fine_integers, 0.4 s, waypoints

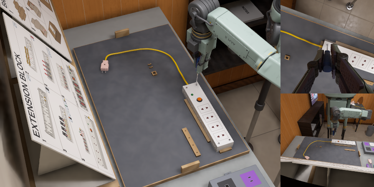R 531 0 153, -5 -3 -100, -39 92 -1, 14. Base. Camera 972 861 1124, -17 -63 -76, -96 28 -2
53120,-45,15307,6057,-30252,298,1365,0,0,0

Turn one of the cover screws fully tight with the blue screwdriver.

53144,98,15107,-9116,-29450,-237,523,5,0,0
